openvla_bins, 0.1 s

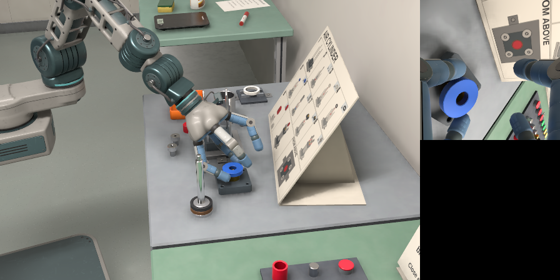R 70 45 1289, 67 74 8, 13 -1 -99, 81, tips 0 -50 157, 50 0 157, 0 50 157, -50 0 157. Base. Camera 767, -4 -86 -51

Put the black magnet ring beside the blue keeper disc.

128 122 124 131 130 129 130 128 128 128 128 128 128 128 128 128 128 128 128 128 128 128
